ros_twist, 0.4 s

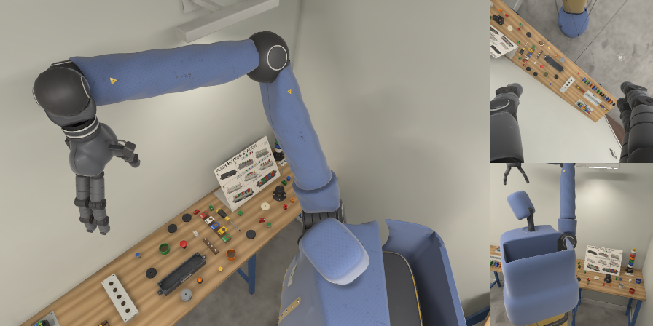R 588 0 1836, 0 0 -100, 0 100 0, 152, tips 0 -92 177, 15 90 178, -15 90 178. Base. Camera 220 346 2386, 14 -65 -75, -98 -19 -1

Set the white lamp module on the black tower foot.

twist: {linear: {x: -0.008, y: 0.001, z: -0.009}, angular: {x: 0.06, y: 0.08, z: -0.07}}
gripper: {position: 0.152}
thumb: {thumb_x: 0.000, thumb_y: 0.000, thumb_z: 0.000}
index: {index_x: 0.000, index_y: 0.000, index_z: 0.000}
middle: {middle_x: 0.000, middle_y: 0.000, middle_z: 0.000}
cmd_vel: {linear: {x: 0.000, y: 0.000}, angular: {z: 0.000}}
